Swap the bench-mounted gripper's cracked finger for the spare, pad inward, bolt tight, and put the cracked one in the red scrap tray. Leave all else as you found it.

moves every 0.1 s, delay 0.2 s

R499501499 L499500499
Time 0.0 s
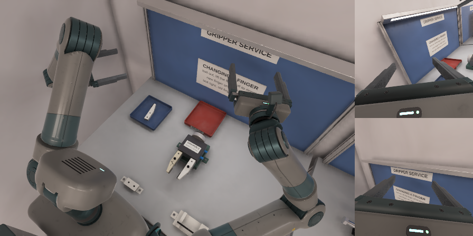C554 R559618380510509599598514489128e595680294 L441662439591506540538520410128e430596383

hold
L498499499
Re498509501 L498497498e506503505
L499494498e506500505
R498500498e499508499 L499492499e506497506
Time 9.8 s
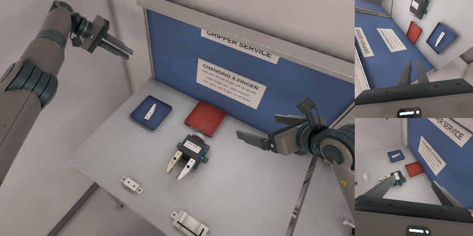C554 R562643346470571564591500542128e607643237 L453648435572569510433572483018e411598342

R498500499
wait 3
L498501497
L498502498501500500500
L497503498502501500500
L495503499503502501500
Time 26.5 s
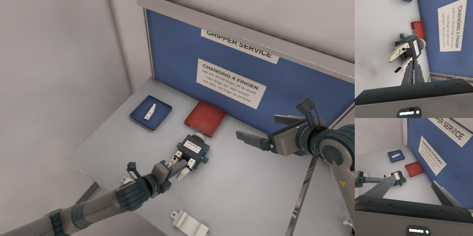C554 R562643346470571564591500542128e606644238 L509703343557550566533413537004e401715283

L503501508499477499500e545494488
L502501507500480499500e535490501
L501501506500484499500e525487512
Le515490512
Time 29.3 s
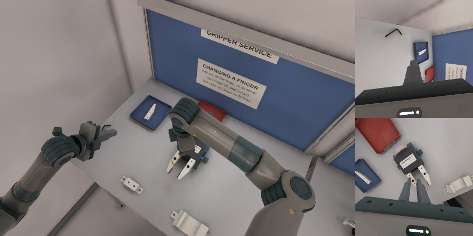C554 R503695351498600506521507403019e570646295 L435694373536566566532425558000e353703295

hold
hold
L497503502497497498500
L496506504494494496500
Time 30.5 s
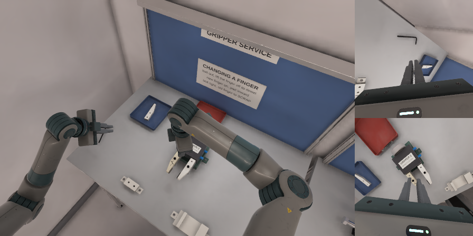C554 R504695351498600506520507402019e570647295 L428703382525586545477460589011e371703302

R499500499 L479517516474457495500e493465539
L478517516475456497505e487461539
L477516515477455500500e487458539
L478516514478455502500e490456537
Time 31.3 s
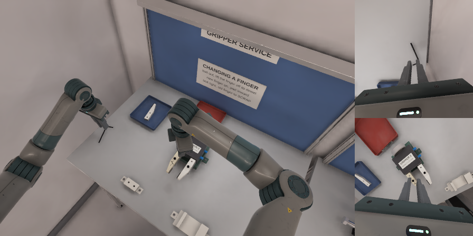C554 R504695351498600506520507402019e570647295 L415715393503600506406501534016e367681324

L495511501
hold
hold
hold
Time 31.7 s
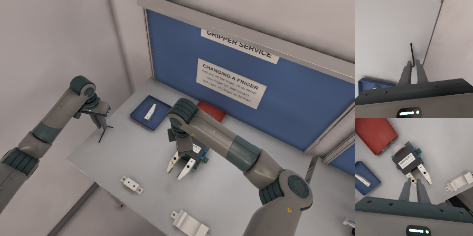C554 R504695351498600506520507402019e570647295 L413719394500600500402500518016e366677326

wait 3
L499505499499500500503
L499509500499500499496e502495503
L500514500e502497502
L499516500
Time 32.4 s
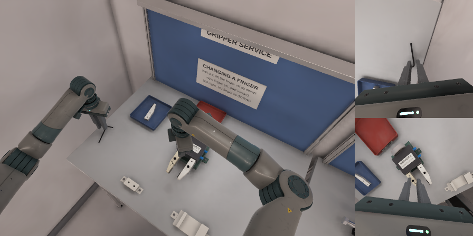C554 R504695351498600506520507402019e570647295 L413720394500600500402500519017e366677326

L499515499
L499513499
hold
hold
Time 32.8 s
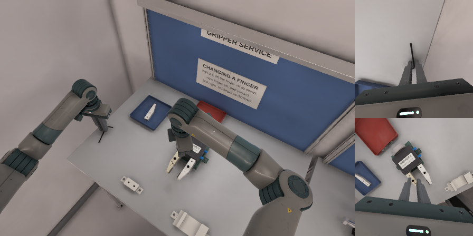C554 R504695351498600506520507402019e570647295 L413725394501600499402501519012e365678325

hold
L499501499500500500488
hold
hold
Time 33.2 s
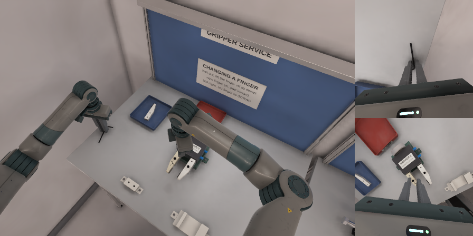C554 R504695351498600506520507402019e570647295 L413726394501600500402501519005e365678325

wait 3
R495503499499502499500e496497504 L499496499
R492507499498505499500e493495508 L499492499501501500500e498490506
R486514499496508499500e488494512 L499486498501504499500e491484508
R483520500495510498500e483499513 L498484497502509498500e484480509
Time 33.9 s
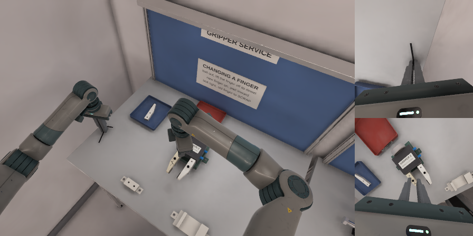C554 R503696351498600506519506402019e569646295 L414726394500600499402501519005e365677325

R485521500495509499500 L499482496504518495500e476480506
R489518499497506499500 L499483494506527493500
R494512498 L499484492508533491500
L499485491509537491500
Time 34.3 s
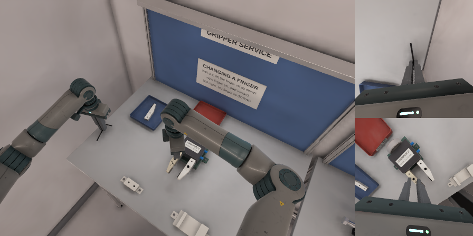C554 R499702351500600500509500400019e564647299 L413720394503600503405502532005e356672326

L499487491511538492500
L499488491512538493500
R499500500 L499488492514538493500
L498488492515537494500
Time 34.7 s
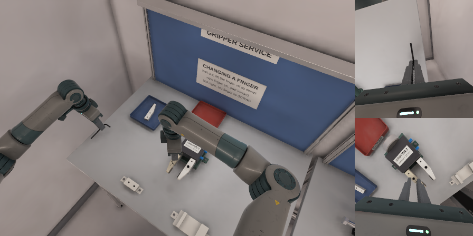C554 R498704351500600500507500400019e564648299 L414715391515598511427504568005e345671322

L498488491516537495500e475500485
L498487491517537496500e477501485
L498487490518536496500
L497486491520536497500
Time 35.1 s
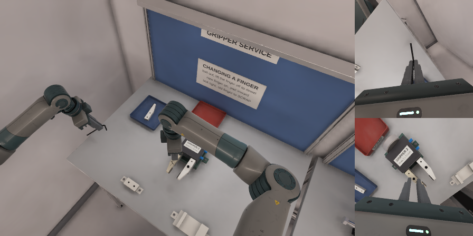C554 R498704351500600500507500400019e564648299 L413711389527594519463492593005e335671316

L497487491521535498500
L496486491522534499500
L496486490523534499500
L496484490524533500500
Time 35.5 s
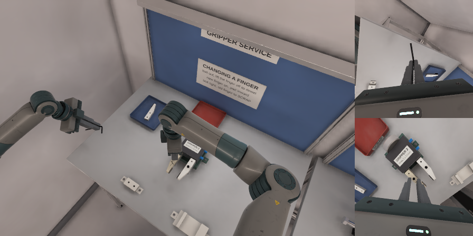C554 R498704351500600500507500400019e564648299 L413706386539588526503471596005e325669310

L496484489525532500500
L496483489526531501500
L495484489526530502500
L495485490525527502500
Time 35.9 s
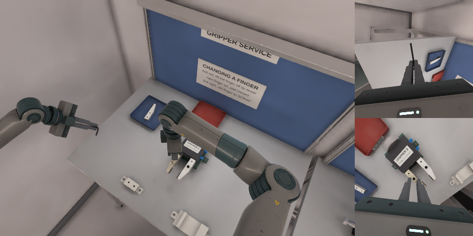C554 R498704351500600500507500400019e564648299 L412701382550580533537446576005e316666302

L495488492520521501500
L496492494515514501500
L498495497508508500500
L499499498504504500500
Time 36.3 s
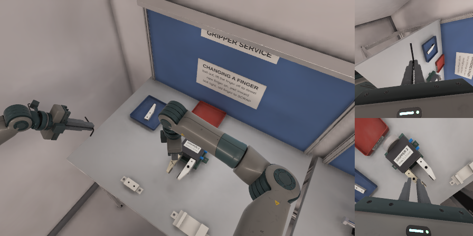C554 R498704351500600500507500400019e564648299 L411696379558572538557431545005e309662296

L499500499
hold
hold
hold
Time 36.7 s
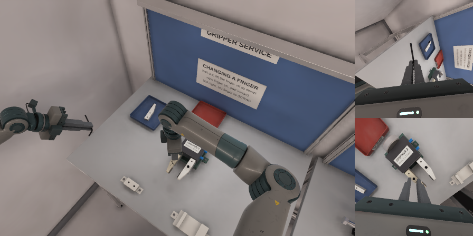C554 R498704351500600500507500400019e564648299 L411695379560570539559429538005e308662295

hold
R499505499
R499509499
R499514499
R499516499
R499516499
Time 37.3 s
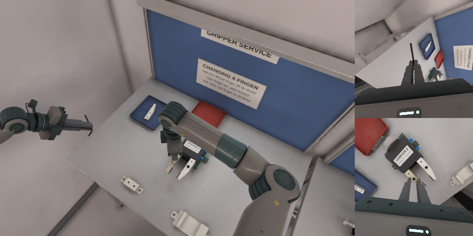C554 R498705351500600500507500400019e564649298 L411695379560570538559429538005e308662295

R499513499
hold
R498503499500497500481
R498501499500478500500
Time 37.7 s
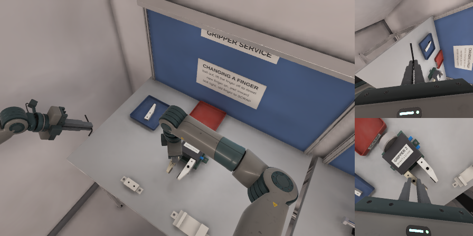C554 R498710351500600500507500400019e564651298 L411695379560570538559429538005e308662295

R499501499500456500500
R499500499500440500500
R499501499500433500500
R499501499500431500500
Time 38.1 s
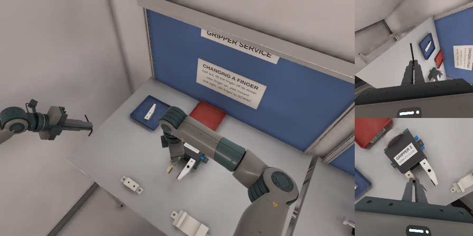C554 R498710351500600500537500407008e564649298 L411695379560570539559429538005e308662295

R499501499500430500500
R499501499500430500500
R499501499500430500500
R499501499500431500500
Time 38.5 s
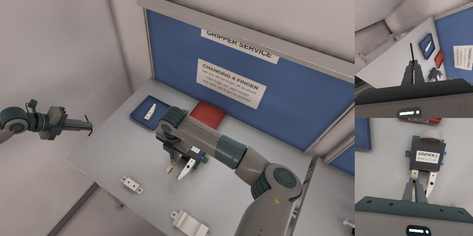C554 R498710351500600500592500462008e565645299 L411695379560570539559429538005e308662295

R499501499500431500500
R499501499500431500500
R499500499500430500500
R499500499500430500500e499487504
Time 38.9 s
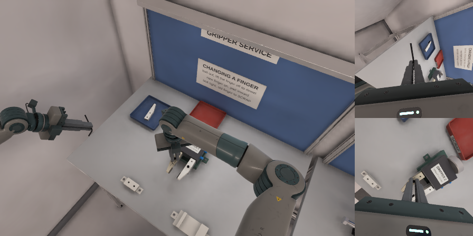C554 R498710351500600500591500541008e566641300 L411695379560570538559429538005e308662295

R499500499500430500500
R499500499500430499500
R499500499500430499500
R499500499500430499500
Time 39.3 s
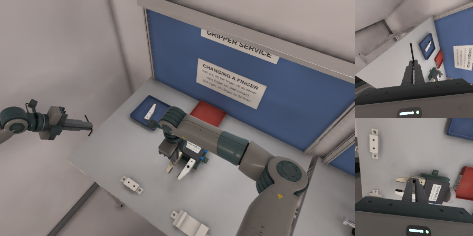C554 R498710351500600500533500594008e566638300 L411695379560570538559429538005e308662295

R499500499500431500500
R499500499500431500500
R499500499500431500500
R499500499500430499500
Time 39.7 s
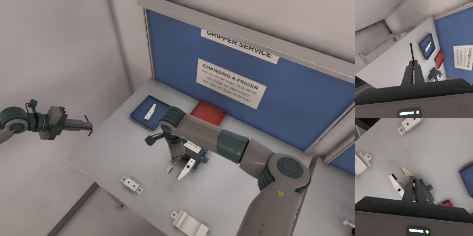C554 R498710351500600500454500589008e566635301 L411695379560570538559429538005e308662295

R499500499500430499500
R499500499500430499500
R499500499500430500500
R499500499500430500500
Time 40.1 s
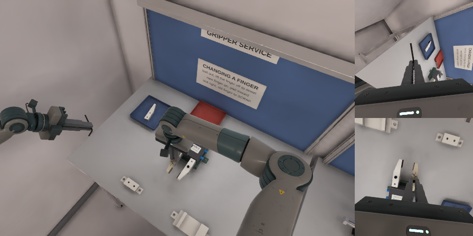C554 R498710351500600500404500527008e566633301 L411695379560570538559429538005e308662295

R499500499500434500500
R499500499500453499500
R499500499500475499500
hold
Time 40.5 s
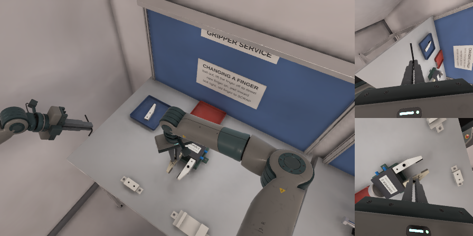C554 R498710351500600500413500451008e566631301 L411695379560570538559429538005e308662295

hold
hold
hold
hold
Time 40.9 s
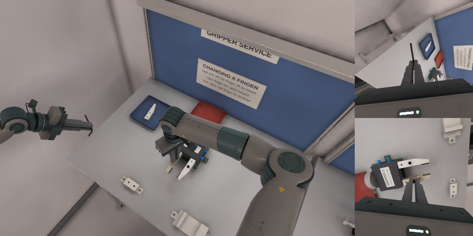C554 R498710351500600500420500440008e566630302 L411695379560570538559429538005e308662295

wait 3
R499500499500523500514e500499500
R499500499500546500508
R500501499500564500500
R499501499500569500500
R499501499500571500500
R498500499500571500500
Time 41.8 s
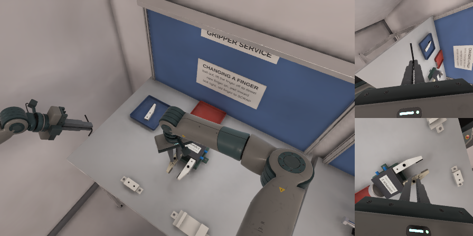C554 R498710351500600500401500486016e566631301 L411695379560570538559429538005e308662295

R499500499500572500500
R499501499500572500500
R499501499500572500500
R499501499501571500500
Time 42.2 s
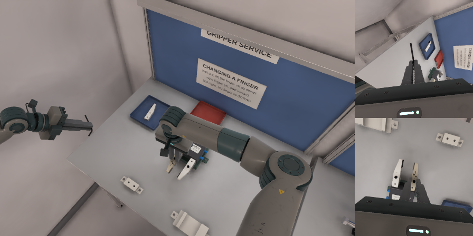C554 R498710351500600500423500564016e566634301 L411695379560570538559429538005e308662295

R499500499501571499500e499504500
R499501499500571499500
R498500499500571500500
R498500499500571500500
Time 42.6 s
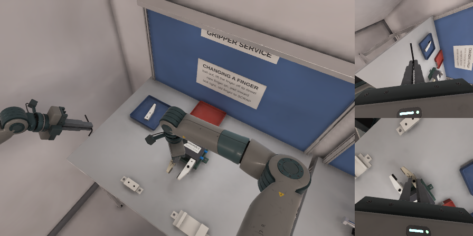C554 R498710351500600500496500600016e566636300 L411695379560570538559429538005e308662295

R499500499501571500500
R499501499500572500500
R499501499500572500500
R499501499500572500500
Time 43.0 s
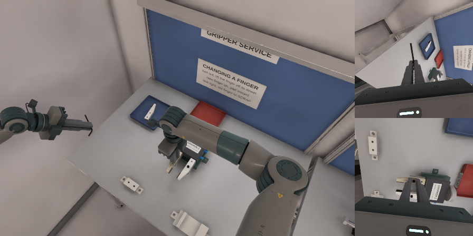C554 R498710351500600500571500570016e566640300 L411695379560570538559429538005e308662295

R499500499500571499500
R499501499500571499500
R499500499501571499500
R499501499501571499500
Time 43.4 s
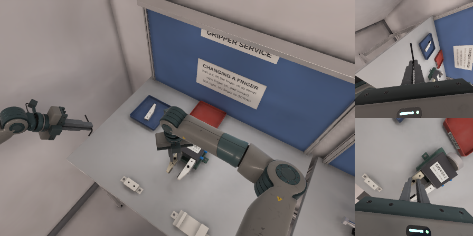C554 R498710351500600499600500494016e565644299 L411695379560570538559429538005e308662295

R498501499500571500500
R499501499500571500500
R499501499500572500500
R499500499500568499500
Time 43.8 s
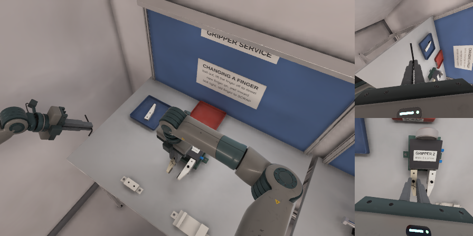C554 R498710351500600500563500422016e565648298 L411695379560570538559429538005e308662295

R499500499500548499500
R499500499500522500483
R499500499500486500500e500492503
R499501499500457500500
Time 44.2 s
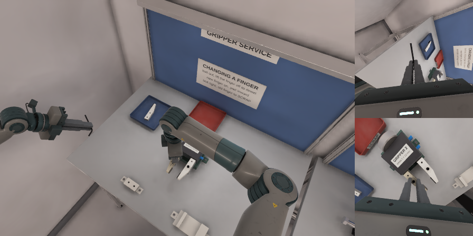C554 R498710351500600500499500400016e563652297 L411695379560570538559429538005e308662295

R499500499500438500500
R499500499500431500500
R499500498500429500500
R499500498500429500500
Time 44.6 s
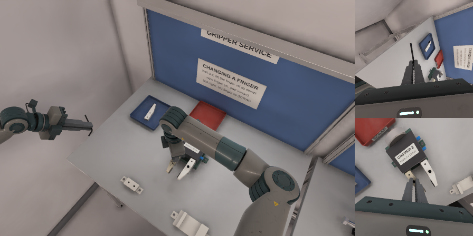C554 R498710351500600500544500410008e564648298 L411695379560570539559429538005e308662295

R499500498500429500500
R499500498500429500500
R499500498500429500500
R499500498500429500500
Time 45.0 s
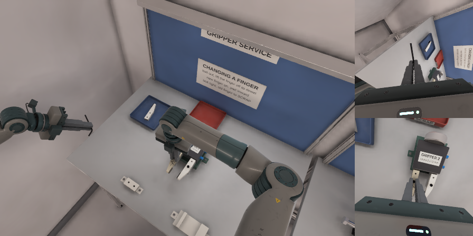C554 R498710351500600500596500472008e565644299 L411695379560570538559429538005e308662295

R499500498500428500500
R500500498500428499500
R500500498500428499500
R500500498500429499500
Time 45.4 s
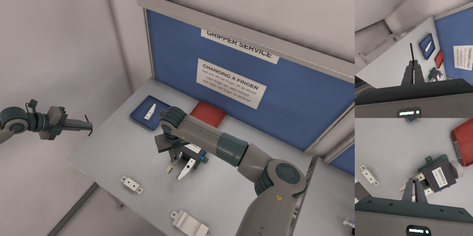C554 R498710351500600500585500552008e566640300 L411695379560570538559429538005e308662295

R500500498499429499500
R500500498499429499500
R500500498499429499500
R500500499500429499500
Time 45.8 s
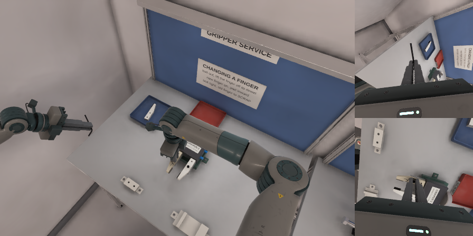C554 R498710351500600500519500598008e566637300 L411695379560570538559429538005e308662295

R500500499500429499500
R500500499500428499500e499488503
R500500499500428499500
R500500499500428499500
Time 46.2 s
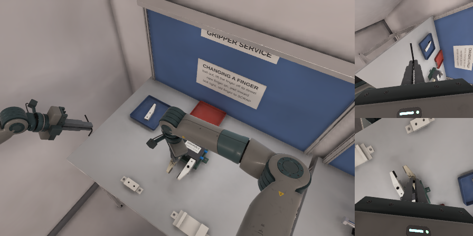C554 R498710351500600500440500580008e566634301 L411695379560570538559429538005e308662295

R500500499500429499500
R500500499500429499500
R500500499500429499500
R500500499500432499500
